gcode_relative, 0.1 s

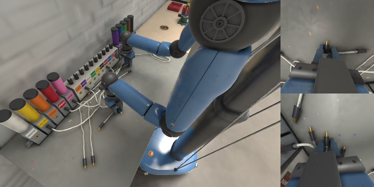R 509 -189 857, -1 -10 -99, -99 11 0, 24. L 354 179 858, -13 5 -99, 33 95 0, 28. Base. Camera 98 460 1507, 25 -55 -80, -88 -47 5

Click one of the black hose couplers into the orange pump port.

T1 G91 G1 X0.0 Y0.0 Z0.0 A0.0 B0.0 C0.0 S0.0
T2 G91 G1 X0.0 Y0.0 Z0.0 A0.0 B0.0 C0.0 S0.1
